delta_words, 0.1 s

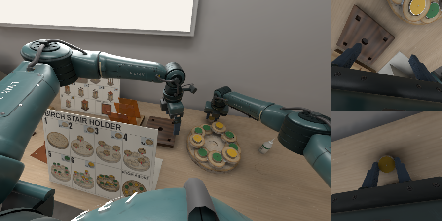R 269 519 506, 8 97 24, 96 -1 -28, 36. L 26 384 355, 1 100 0, 23 0 -97, 110. Base. Head 12 42. Camera 547, 0 67 74, 100 0 0

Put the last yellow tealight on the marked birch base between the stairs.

R up 49 near 3 ccw 1 close 11 L right 0 B500500500
